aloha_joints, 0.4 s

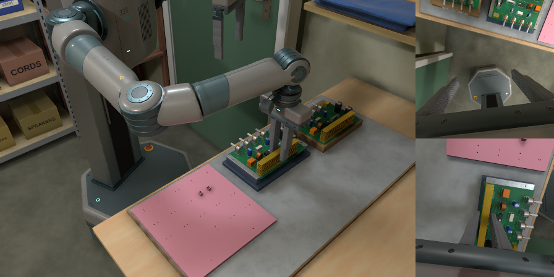R joints 83 28 -75 77 -99 100 159, 716 -196 85, 0 0 -100, -93 37 0, 25. L joints 110 17 -82 109 -68 97 -85, 472 -2 264, 0 0 -100, 0 -100 0, 128. Torso joints 593. Base. Camera 909 -940 753, -37 67 -64, 88 47 -2
[1.912, 0.294, -1.426, 1.896, -1.182, 1.689, -1.492, 1.00, 1.454, 0.496, -1.304, 1.341, -1.727, 1.749, 2.772, 0.20, 0.593, 0.000, 0.000, 0.000]

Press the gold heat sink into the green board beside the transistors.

[1.913, 0.294, -1.426, 1.900, -1.182, 1.688, -1.488, 1.00, 1.457, 0.497, -1.302, 1.345, -1.724, 1.753, 2.775, 0.23, 0.594, 0.000, 0.000, 0.000]
